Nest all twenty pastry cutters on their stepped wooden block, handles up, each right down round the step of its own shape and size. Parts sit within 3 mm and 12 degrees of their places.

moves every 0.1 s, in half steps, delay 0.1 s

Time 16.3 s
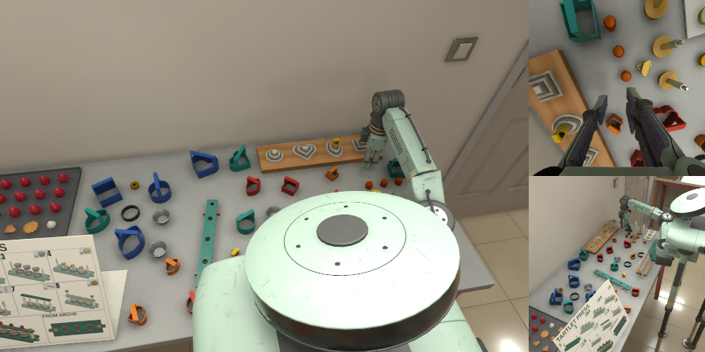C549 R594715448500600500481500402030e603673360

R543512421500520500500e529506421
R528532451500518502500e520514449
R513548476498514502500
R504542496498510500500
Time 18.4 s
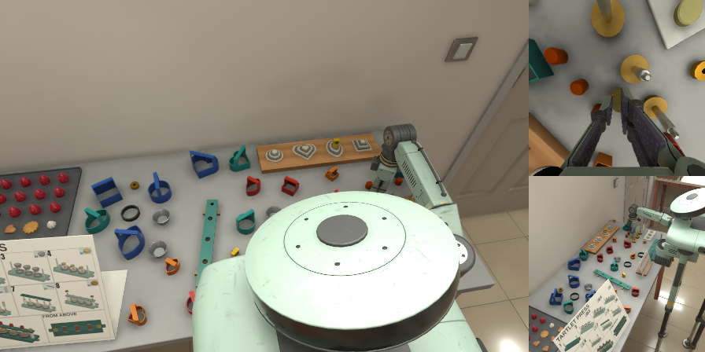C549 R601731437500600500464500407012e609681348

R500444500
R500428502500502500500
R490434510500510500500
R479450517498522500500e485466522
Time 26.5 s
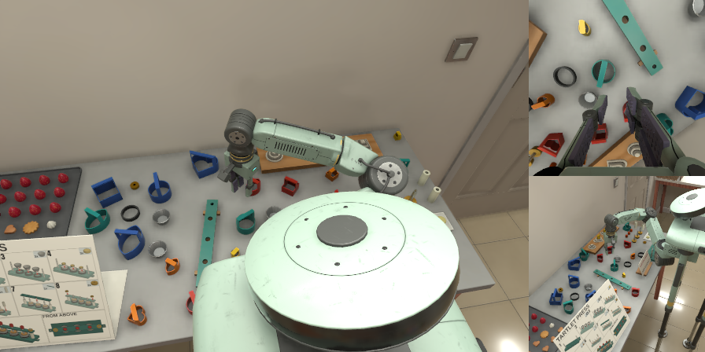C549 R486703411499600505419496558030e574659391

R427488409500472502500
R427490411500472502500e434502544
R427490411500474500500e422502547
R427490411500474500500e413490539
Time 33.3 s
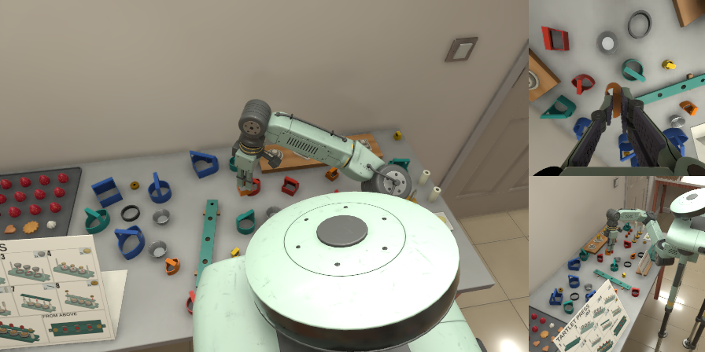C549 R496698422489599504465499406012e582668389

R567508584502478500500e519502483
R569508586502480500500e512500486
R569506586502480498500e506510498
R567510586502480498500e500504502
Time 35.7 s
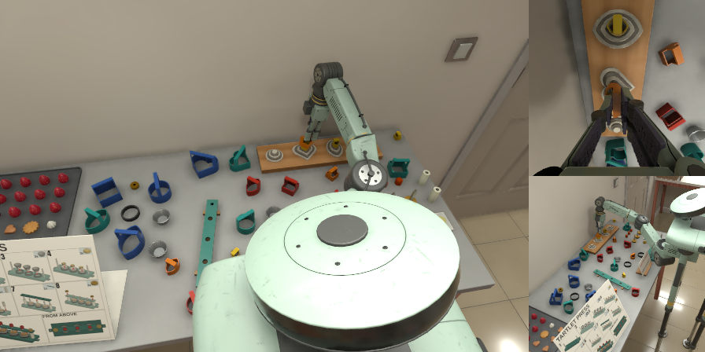C549 R546714484489599499517501402012e572678400

R498524500
R500516500
R502510500
hold
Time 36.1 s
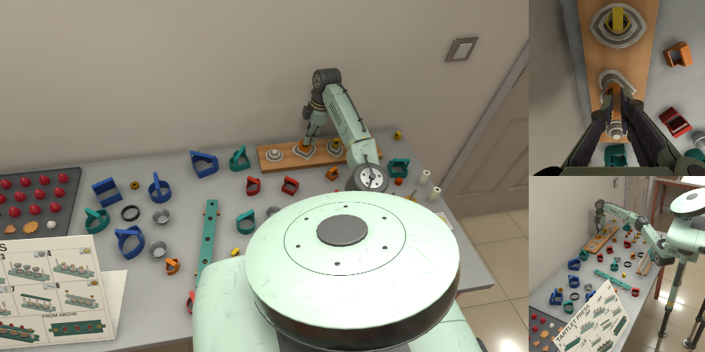C549 R546718484489599499517501402012e573680400

hold
hold
R500500500500500500510
hold
hold
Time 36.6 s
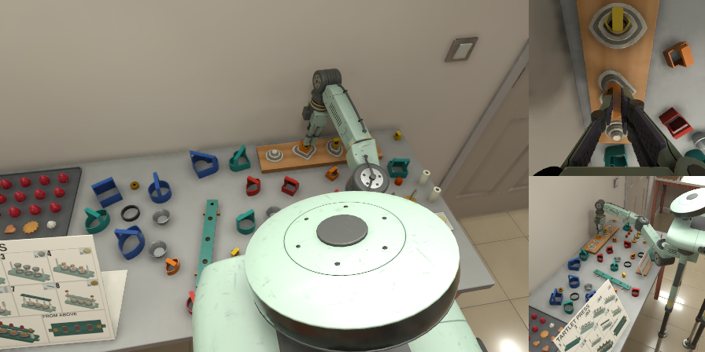C549 R546718484489599499517501402018e573680400

hold
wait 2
R498486500500500500508
R494470496e494478500
R481456479500504500500e504472490
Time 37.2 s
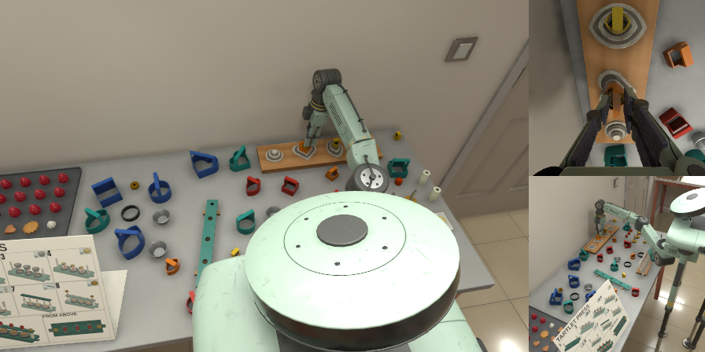C549 R545716484489599499517501402023e572678400

R463454459498508498500e515474482
R444470438498512498500e529484475
R429486426498512498500e535490469
R425500419498512500500
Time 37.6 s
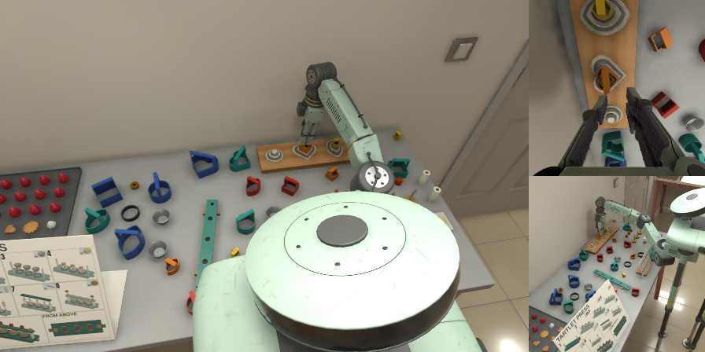C549 R537709474490600499511500401030e578674395

R423504419498514500500
R423508417498514500500
R421508417498514498500e510494488
R421508417496514498500e504484490
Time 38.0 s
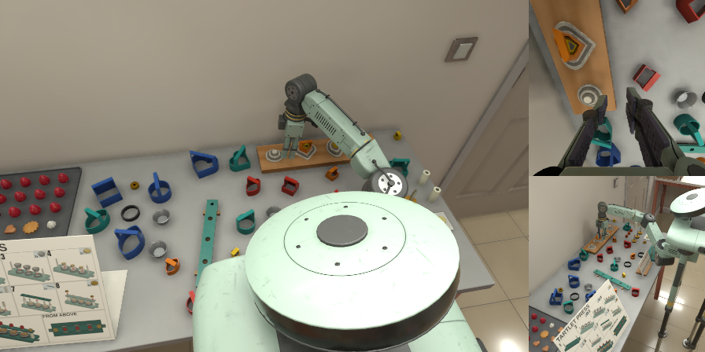C549 R521710457491600500502500400030e582674391

R421506417496514500500
R421506417498514500500
R421506417498514500500e488486506
R419506417498514498500e482476507
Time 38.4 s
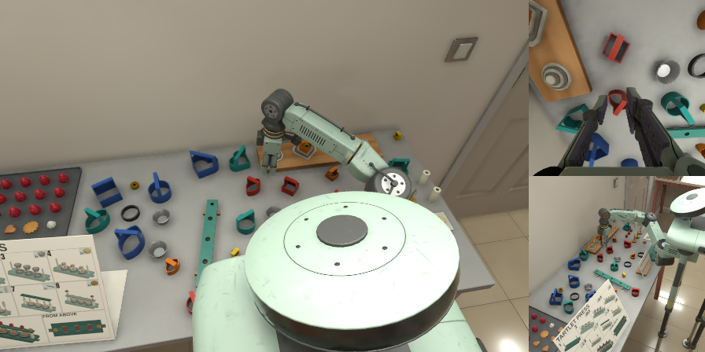C549 R505711440493600500491499400030e581671390

R423506417498512498500e476476511
R423508417498512500500e471478515
R421508417498514500500e463476519
R423506419498514498500e455470520
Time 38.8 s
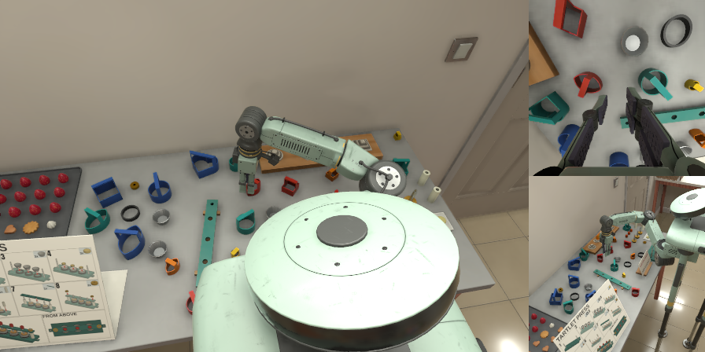C549 R489713422495600500482499402030e575665393

R421506417498514498500e447488532
R423506419498512498500e439502542
R423506419498512500500e433500540
R421506417498514500500e422506543
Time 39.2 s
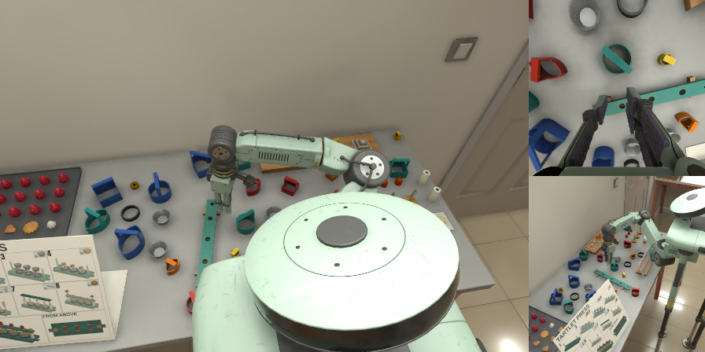C549 R473714405497600500472499404030e562663400

R421506417498514498500e415498539
R423506419498514498500e407500537
R423506419500514498500e401502533
R425508421500512500500e395514530
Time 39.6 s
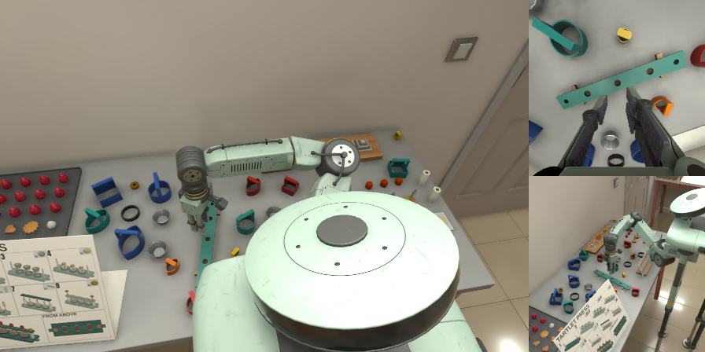C549 R456715388499600500462499407030e542663408

R429510426500512498500e393516524
R440512436498512498500
R452514448498510500500
R467516465500506500500
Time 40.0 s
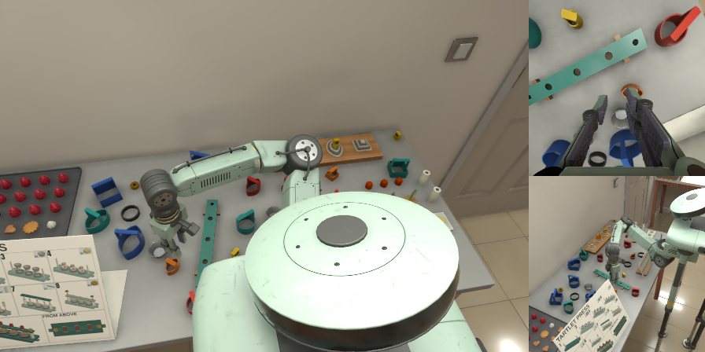C549 R443717373500600500455500411030e523664411

R481516481500504500500
R492512492
hold
hold
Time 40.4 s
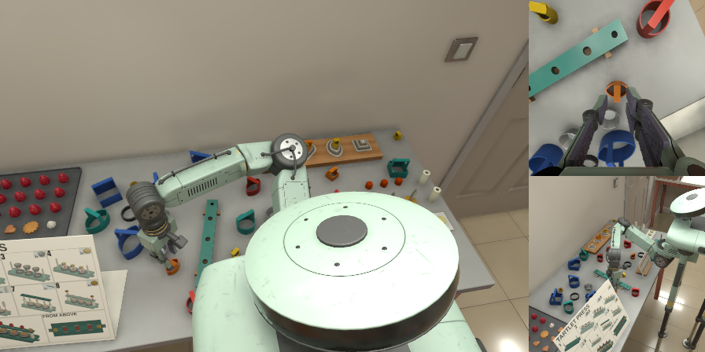C549 R439720369501600500452500412030e519664410

hold
R500512502500500500492
R500526500
R500532500500502500500
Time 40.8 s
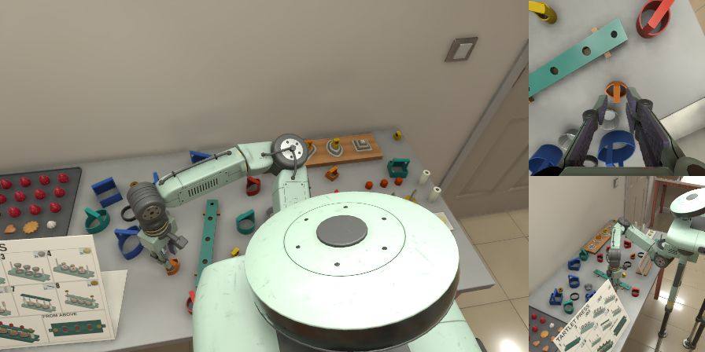C549 R439722369500600500452500412028e519665411

R500528500
R500520500
R500512500500500500488
R500506500500498500500
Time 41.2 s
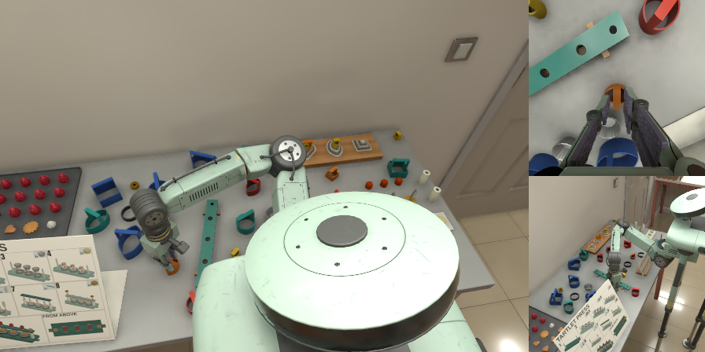C549 R439727369500600500451500413021e519667412

R500502500500496502500
hold
R500500500500498500500
hold
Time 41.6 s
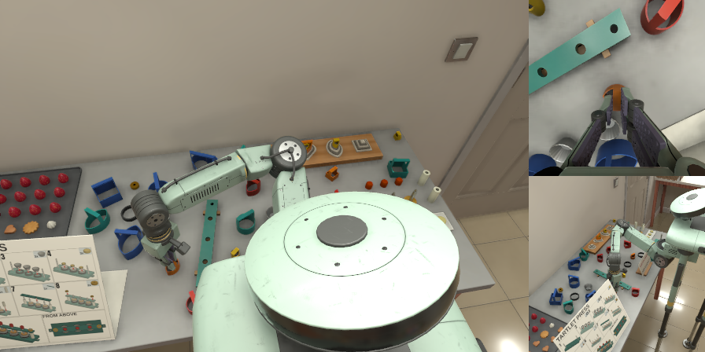C549 R439727369500600500453500412012e519668412

hold
R500486500e502486496
R502468500
R504444502
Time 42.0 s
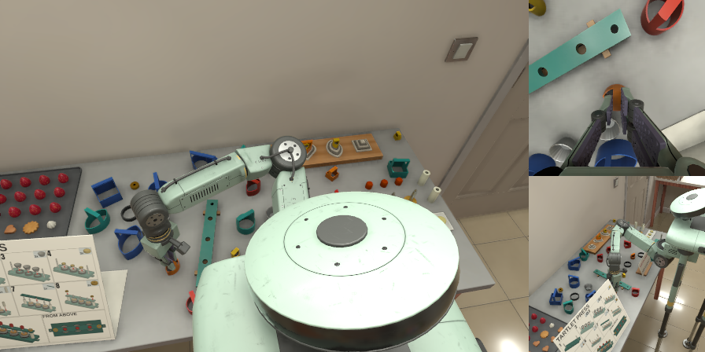C549 R439726369500600500453500411012e519665411

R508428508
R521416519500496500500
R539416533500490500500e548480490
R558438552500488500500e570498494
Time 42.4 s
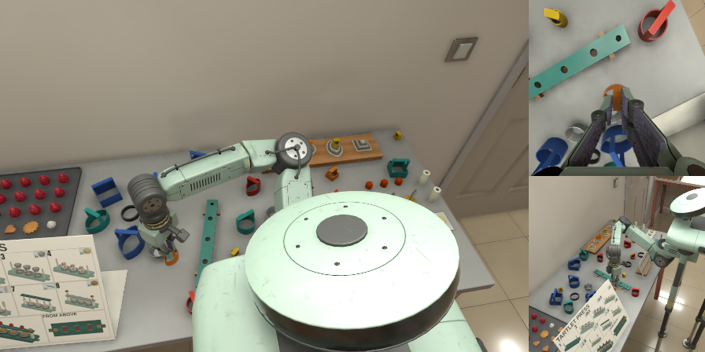C549 R442710372500600500455500411012e525661409

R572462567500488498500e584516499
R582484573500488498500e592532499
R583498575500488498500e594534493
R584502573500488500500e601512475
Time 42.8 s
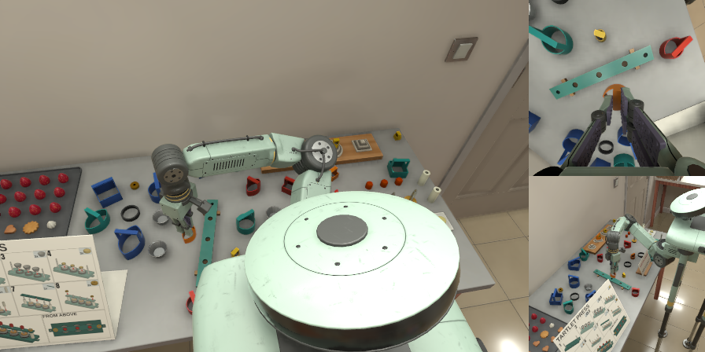C549 R457703385500600500463500407012e544666409

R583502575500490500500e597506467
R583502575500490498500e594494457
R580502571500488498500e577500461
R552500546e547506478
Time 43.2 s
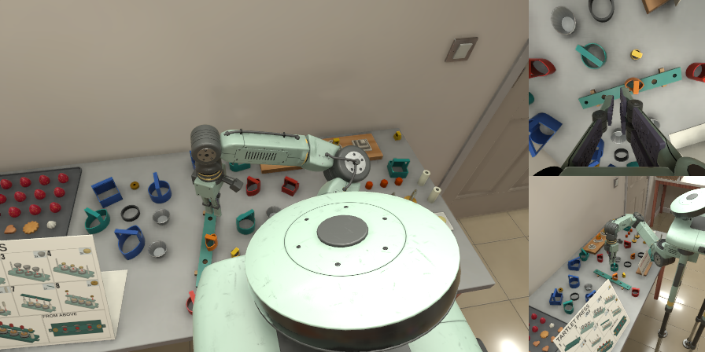C549 R475703401500600499471499404010e564667401

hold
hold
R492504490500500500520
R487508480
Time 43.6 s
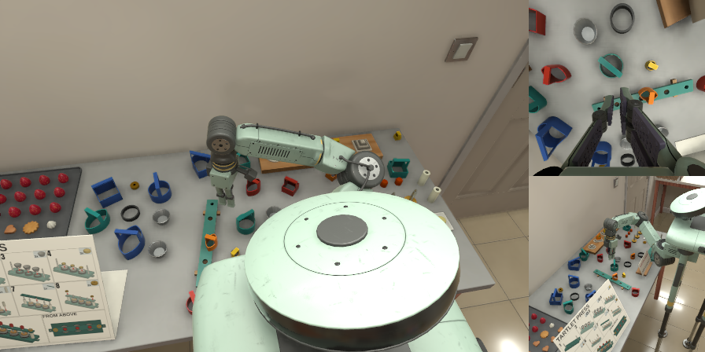C549 R479703405500600500473500404010e566668401

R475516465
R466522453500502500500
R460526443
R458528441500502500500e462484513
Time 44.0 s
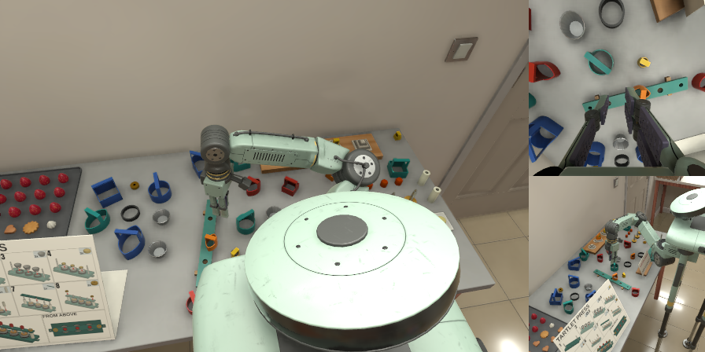C549 R474707397500600500472499404030e560667403

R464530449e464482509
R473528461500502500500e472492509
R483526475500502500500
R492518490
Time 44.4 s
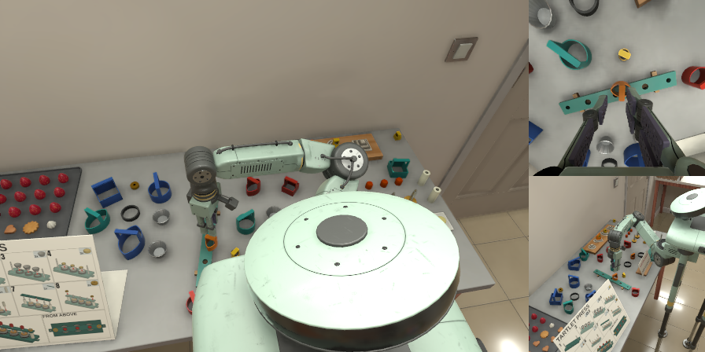C549 R467713387500600500471500404030e554664405

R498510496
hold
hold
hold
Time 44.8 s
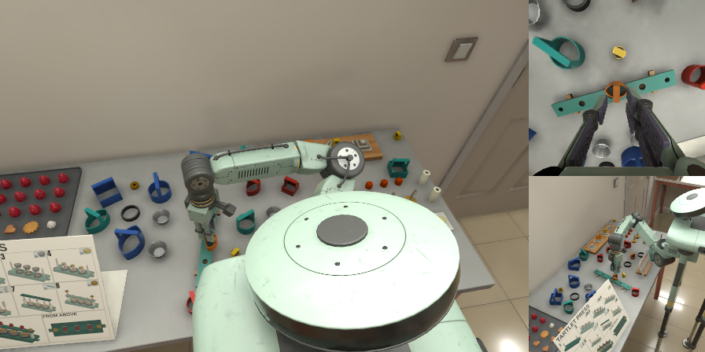C549 R466715386500600500471500404030e554665405

R500514502500500500492
R500526502500498500500
R500532500
R500528498
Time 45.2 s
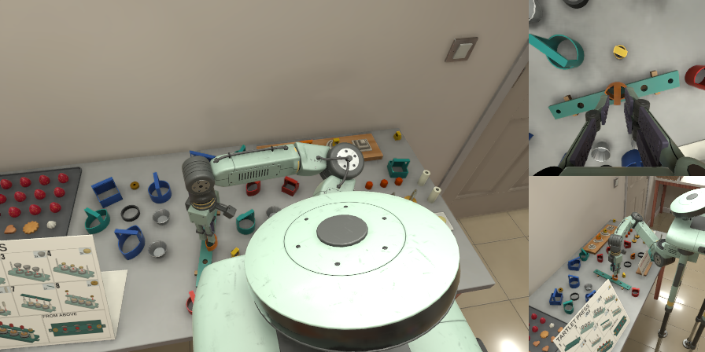C549 R466719386500600500472500404022e554667406

R500520500
R500512500500500500488
R500506500500502500500
R500502500500504500500
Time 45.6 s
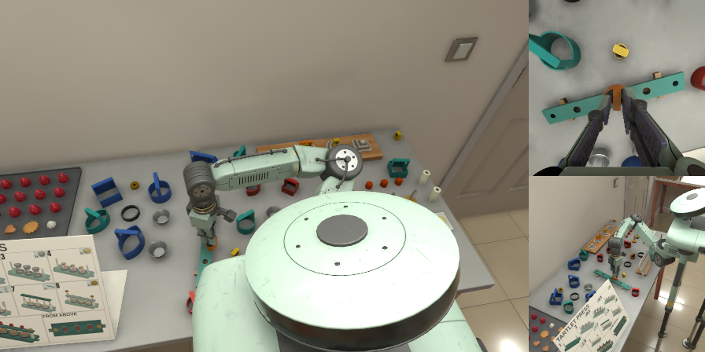C549 R466722386500600500471500404012e554669407

hold
hold
R500484500
R502466502e502480492
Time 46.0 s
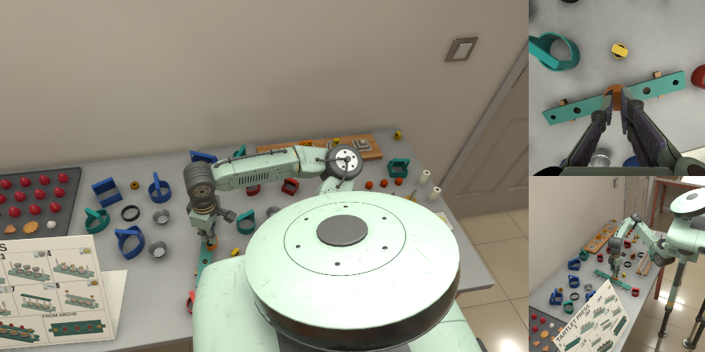C549 R466721386500600500470500405012e554668406

R512444512500498500500
R525434525500496500500
R548442546500494500500
R570458566500490500500
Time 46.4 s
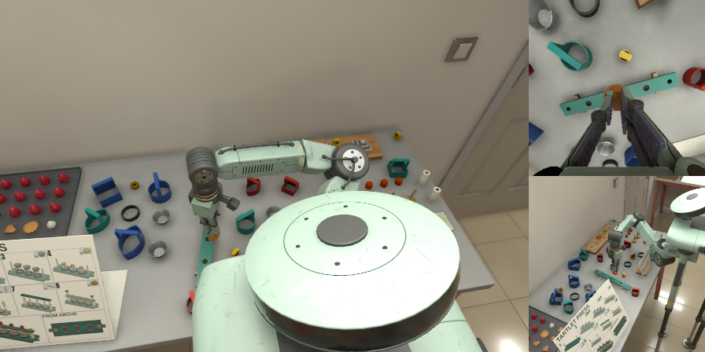C549 R471709391500600500472500404012e559666403

R581478579500488500500e575512461
R583492579500490498500e572498452
R583496579502490498500e566502454
R585498581500490500500e558496452
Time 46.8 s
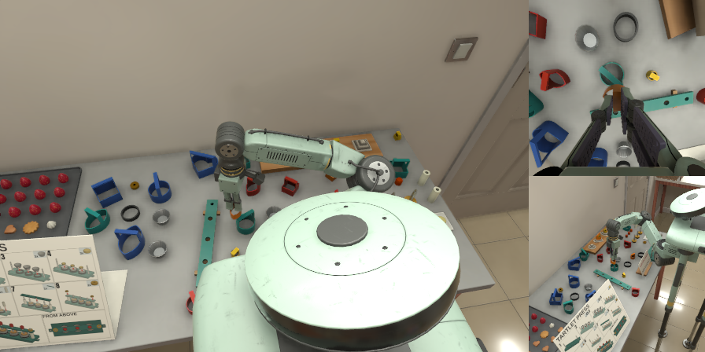C549 R489706408500600500480500402012e575668395

R583500581500490500500e549500458
R585498581502490498500e541496459
R583498579502488498500e533492463
R585496581502488498500e527498471
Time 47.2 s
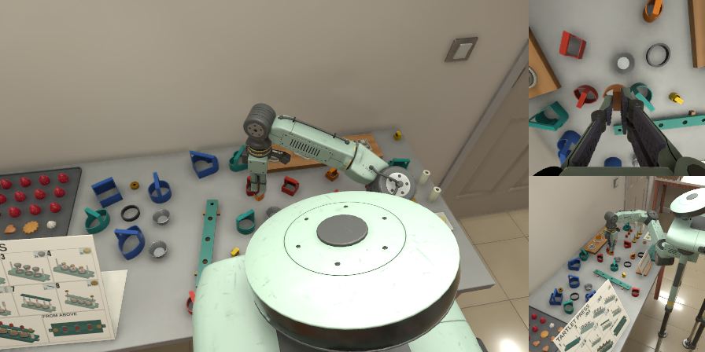C549 R506705425500600500488500401012e584667386

R585496583502490500500e519510485
R583498581500490500500e513498484
R583500581500490498500e507486484
R583498579502490498500e502492494
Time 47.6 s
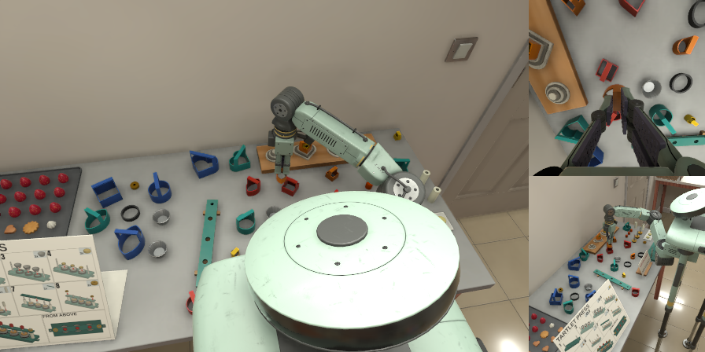C549 R524705442500600499495499400012e587667383

R583496581502488498500e498504506
R583498581502488500500e494512514
R579498581502490500500e485510522
R579498581502490498500e479506523
